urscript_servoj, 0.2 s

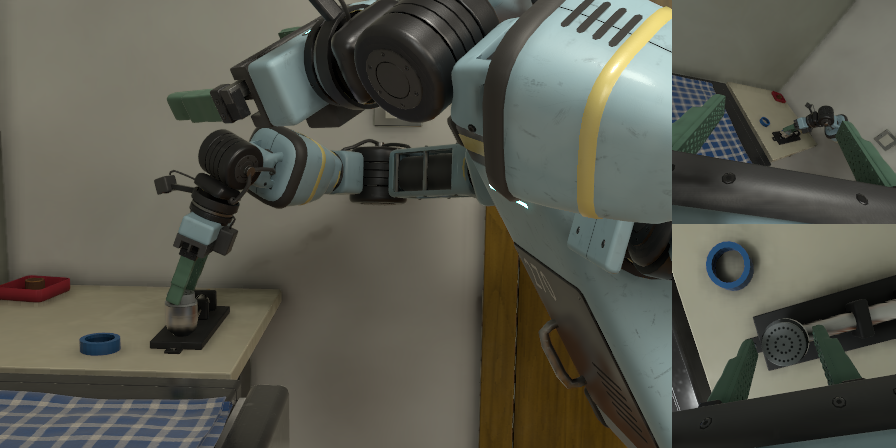R joints 101 60 -68 108 -115 88 56, 561 -346 930, 36 -9 -93, -20 -98 1, 55. L joints 42 96 12 129 -36 23 -6, 447 242 1247, 59 -80 -7, -71 -56 42, 110. Torso joints 390. Base. Camera 417 993 1248, -6 -98 -16, -100 6 0
servoj([1.7643, 1.0428, -1.1846, 1.8814, -2.0014, 1.5371, 0.9819]) # right
rq_move(127) # right
servoj([0.7243, 1.6741, 0.2111, 2.2453, -0.6370, 0.4032, -0.1042]) # left
rq_move(0) # left
set_torso([0.390])
set_base([0.000, 0.000, 0.0000])

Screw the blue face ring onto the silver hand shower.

servoj([1.7959, 1.0299, -1.1684, 1.8678, -1.9793, 1.5738, 0.9698]) # right
rq_move(80) # right
set_base([0.000, 0.000, 0.0001])
